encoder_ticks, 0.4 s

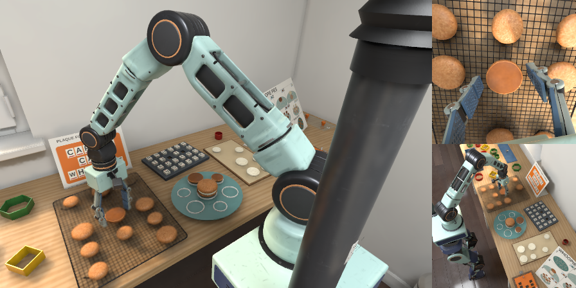R joints -22 46 9 96 -9 38 16, 496 254 45, 1 1 -100, -34 94 1, 78. Torso joints 425. Base. Camera -157 360 647, 69 -53 -50, -59 -80 3
1796,2572,2145,3135,1943,2485,2225,78,425,0,0,2048

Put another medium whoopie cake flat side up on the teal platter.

1795,2572,2145,3135,1943,2486,2225,51,425,0,0,2048
